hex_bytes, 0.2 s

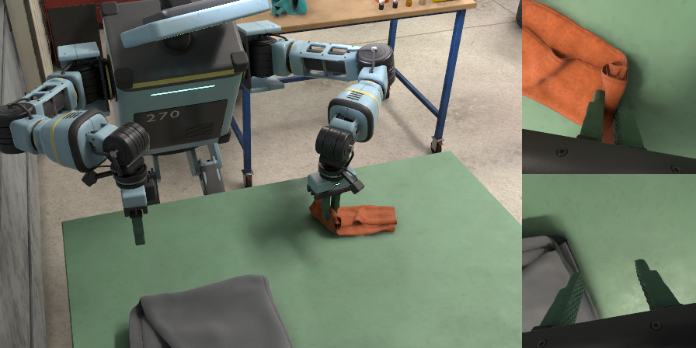R -264 928 1075, 2 100 -9, -24 9 97, 61. L 170 1053 1282, 1 100 -1, -92 0 -39, 12. Base. Camera 1091, 0 59 81, 100 0 0

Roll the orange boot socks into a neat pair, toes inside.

8008008008008008007238047C88006597EB863ECA800800800
